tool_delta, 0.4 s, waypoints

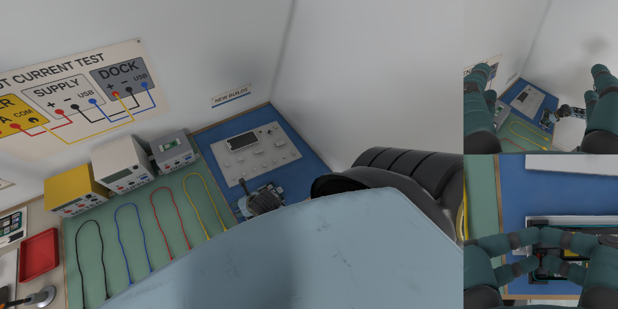R 51 688 181, -17 94 29, 88 1 48, 0, tips 19 -7 108, 19 6 107, -19 9 109, -19 -9 109. L -452 69 115, 73 7 68, 65 -40 -65, 112, tips 19 66 131, 19 -66 131, -19 -66 131, -19 66 131. Base. Head -28 60. Camera 720, 0 87 50, 100 0 0

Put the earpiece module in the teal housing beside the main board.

R500500500500500500509t500492501i500509502m500505500r500496500 L500500500500500500500 B500500500
